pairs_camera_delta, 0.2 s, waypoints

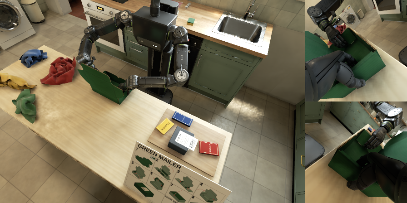R -388 -156 1225, -4 59 81, 87 42 -26, 44, tips 13 11 104, 18 68 105, 3 68 105, -10 68 102, -23 70 92. L -203 -67 1170, -5 59 81, 87 42 -26, 45, tips 12 -11 105, 17 -68 105, 3 -68 106, -10 -68 102, -23 -69 92. Base. Camera 1769, 5 -59 -81

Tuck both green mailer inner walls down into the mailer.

R: position x=+0 y=+0 z=+0 rotation rx=+0.1 ry=+0.0 rz=+0.0 grip=-3 thumb thumb_x=+0 thumb_y=+3 thumb_z=+0 index index_x=+0 index_y=-1 index_z=+0 middle middle_x=+0 middle_y=-1 middle_z=+0 ring ring_x=+0 ring_y=-3 ring_z=+0 little little_x=+0 little_y=-3 little_z=+0 | L: position x=+0 y=+1 z=+0 rotation rx=+0.0 ry=+0.0 rz=-0.1 grip=-3 thumb thumb_x=+0 thumb_y=-2 thumb_z=-1 index index_x=+0 index_y=+1 index_z=+1 middle middle_x=+0 middle_y=+2 middle_z=-1 ring ring_x=+0 ring_y=+3 ring_z=+0 little little_x=+0 little_y=+2 little_z=+0 | base forward=+0 left=+0 turn_left=+0.0
